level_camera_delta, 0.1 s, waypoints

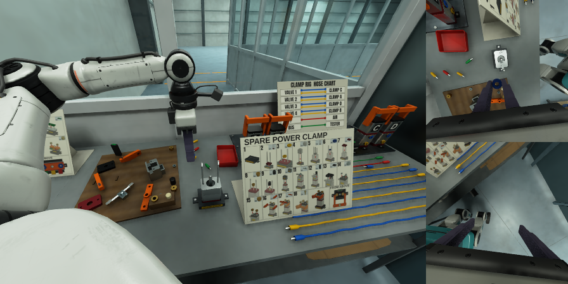R 363 213 -117, 0 100 0, 81 0 -59, 128. L -73 318 371, 0 100 0, 16 0 -99, 27. Base. Head 36 36. Camera 540, 0 59 81, 100 0 0

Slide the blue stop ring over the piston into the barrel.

R500500499500500500500 L559480486499501500473 B500500500 E502504
